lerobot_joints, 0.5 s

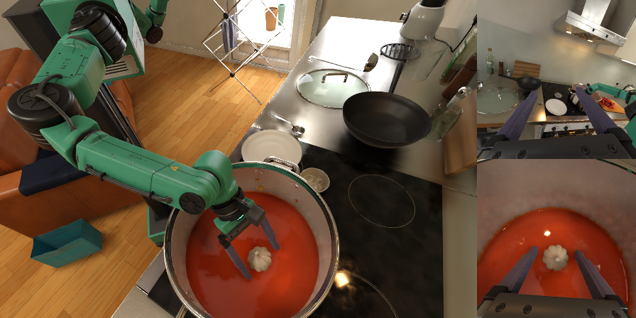R joints 104 111 -117 75 -114 47 42, 300 -689 64, 24 -51 -83, -91 -42 0, 76. L joints 13 39 22 141 -80 70 9, 333 67 427, 47 -87 -13, -80 -48 37, 80. Torso joints 873. Camera 248 -823 575, 13 63 -77, 96 -28 -7
{"right_j1.pos": 103.7, "right_j2.pos": 111.2, "right_j3.pos": -117.2, "right_j4.pos": 75.5, "right_j5.pos": -114.1, "right_j6.pos": 46.8, "right_j7.pos": 42.3, "right_grip.pos": 95, "left_j1.pos": 12.9, "left_j2.pos": 38.5, "left_j3.pos": 22.3, "left_j4.pos": 140.9, "left_j5.pos": -80.0, "left_j6.pos": 70.4, "left_j7.pos": 8.6, "left_grip.pos": 100, "t1.pos": 873.3}

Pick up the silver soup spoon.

{"right_j1.pos": 103.2, "right_j2.pos": 112.1, "right_j3.pos": -114.0, "right_j4.pos": 76.9, "right_j5.pos": -114.5, "right_j6.pos": 49.3, "right_j7.pos": 41.5, "right_grip.pos": 95, "left_j1.pos": 12.8, "left_j2.pos": 38.5, "left_j3.pos": 22.4, "left_j4.pos": 140.9, "left_j5.pos": -80.0, "left_j6.pos": 70.4, "left_j7.pos": 8.6, "left_grip.pos": 100, "t1.pos": 873.3}
